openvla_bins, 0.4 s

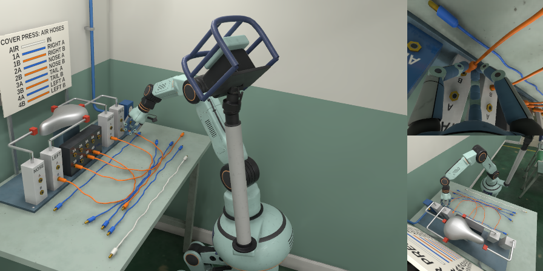R -379 -23 1908, -58 70 42, -13 43 -89, 6, tips 0 -22 147, 8 3 149, -2 1 146. Base. Camera 919, 10 -89 -44

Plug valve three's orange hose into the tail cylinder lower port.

127 128 127 128 128 128 31 128 131 126 125 126 125 131 126 125 128 128 128
